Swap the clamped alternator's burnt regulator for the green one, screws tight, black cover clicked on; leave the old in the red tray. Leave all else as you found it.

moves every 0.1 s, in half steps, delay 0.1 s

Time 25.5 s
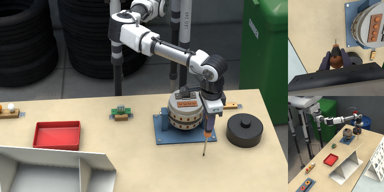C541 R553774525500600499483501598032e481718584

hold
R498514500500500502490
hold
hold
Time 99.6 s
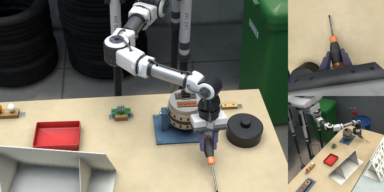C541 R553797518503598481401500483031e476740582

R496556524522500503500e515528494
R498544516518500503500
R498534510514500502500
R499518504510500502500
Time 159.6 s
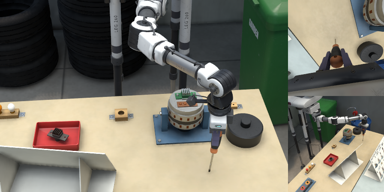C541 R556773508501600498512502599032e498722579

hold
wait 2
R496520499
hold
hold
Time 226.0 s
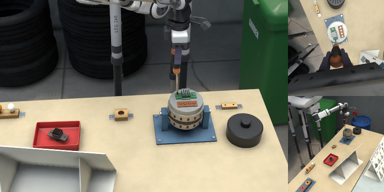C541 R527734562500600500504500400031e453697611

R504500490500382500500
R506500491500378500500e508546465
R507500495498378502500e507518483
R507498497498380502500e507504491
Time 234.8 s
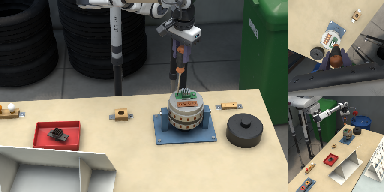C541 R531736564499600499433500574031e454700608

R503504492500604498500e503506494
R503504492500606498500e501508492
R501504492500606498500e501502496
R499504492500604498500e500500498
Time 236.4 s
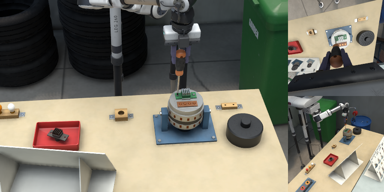C541 R529736560499600500600501502031e455700607

R494504501500612498500e491506503
R493504503500604498500
R496504501500570498500
hold
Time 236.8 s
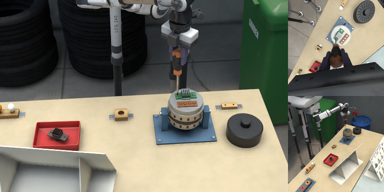C541 R528736561500600500576500435031e454700608

R500504498500510500500
hold
R500504500500512500500e499510494
R498504502500548500500e495516493
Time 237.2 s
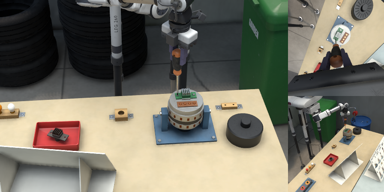C541 R528736561500600500573500431031e454699609

R497504504500580498500
R497504504500564498500
R500504502500530500500
hold
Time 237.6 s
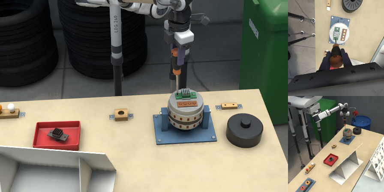C541 R527736562500600499543499410031e453699610

hold
R498502498500502498506
R498500498500498498500
R500494498
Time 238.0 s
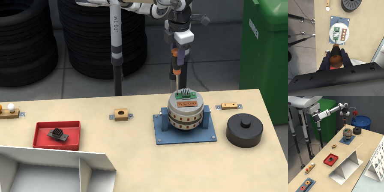C541 R527736562500600500542500409031e453699610

R502484500
R502474500
R500470500500496502500
R501480492503482505500
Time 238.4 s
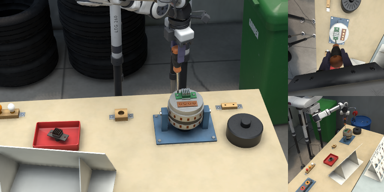C541 R527732562500600500543500410031e454698610

R507492483505464509500
R511508469509438518500
R515520456512416524500e562514441
R518528448514404528500e570516440
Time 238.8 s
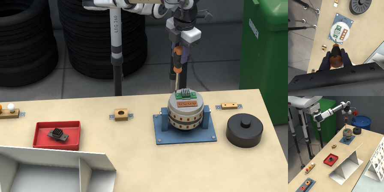C541 R529731557490599503570509429031e459699604

R519530444513398530500e568510452
R519532444514396528500e562502465
R517532444514394528500e555500472
R519532442514394528500e546508475
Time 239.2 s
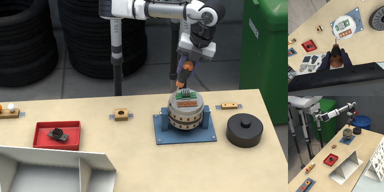C541 R533738546469595499595531495031e474701594

R520534440514396528500e538512478
R522536441514396528500e527514482
R523536443514394528500e516514488
R525536443514394528500e507514491
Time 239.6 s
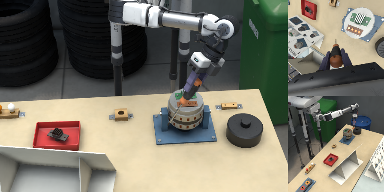C541 R537745533458588480564545563031e482703589

R525538443512394528500e499514494
R525540443512394528500e490514496
R527540446514394528500e484518498
R529540446514394528500e481528495
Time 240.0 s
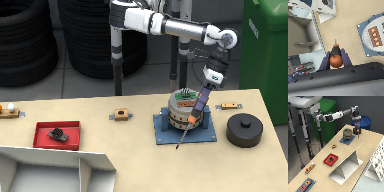C541 R543753522464583458492543590031e483706588

R531540446514394528500e473550490
R530540448514394528500
R530540450514396528500
R530540452512396526500e487534494
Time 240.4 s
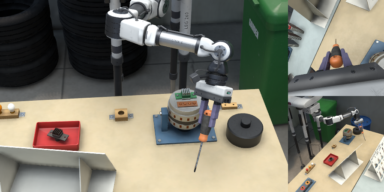C541 R549762511483583447424524561031e479715585

R530540454512398526500e493532493
R527538460512408524500e501530492
R523536467509424520500e510528489
R513538480504452511500
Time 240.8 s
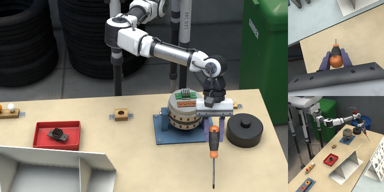C541 R555770502503587451400503499031e478722584

R505542495503476505500
R497544520510492504500
R493546543518498503500
R489550557524500504500
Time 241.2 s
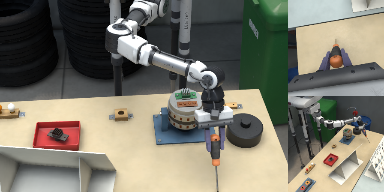C541 R556779503507590456402500483032e478727582

R490562563530500505500e494518499
R491568559532500505500e498520498
R492570553532500505500e505524495
R491572547532500505500
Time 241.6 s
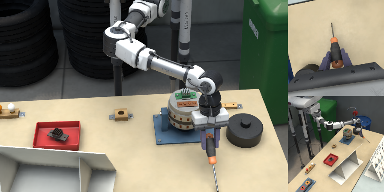C541 R554791515505596474402500482031e476730583

R494574540530500505500
R495566530526500504500
R497556522519500505500
R498542516517502505500
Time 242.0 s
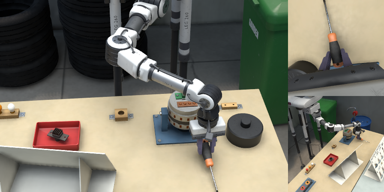C541 R552805523502600492402500482031e478738581

R498534510514500502500
R499520504508500501500
R500508502504500501500
hold
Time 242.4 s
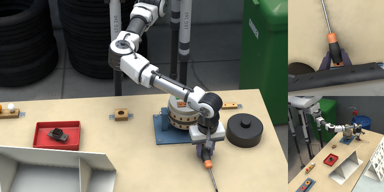C541 R552810524500600499402500483031e480742580

hold
R500508502502500500516
hold
hold
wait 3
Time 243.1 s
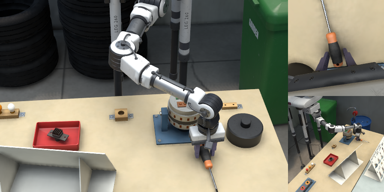C541 R552811525500600500402500483047e480743580

hold
hold
hold
R500470500500500500512
R504444503e500462502
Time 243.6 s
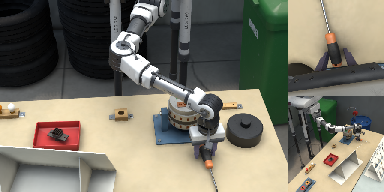C541 R552811525500600500402500483047e481743580

R520432513498502500500
R542440527500504500500
R570446541500504500500
R591456555500506500500e549474487
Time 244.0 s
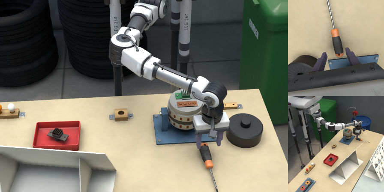C541 R556799527500600500401500484059e482736580

R600458562500506500500e554472488
R600460562502506500500e562472490
R596462560502506500500
R589464554500506500500
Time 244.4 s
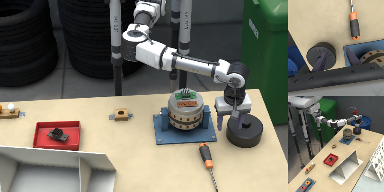C541 R576790540500600500401500488059e493730578

R570472543500506500500
R550480532
R526488516
hold
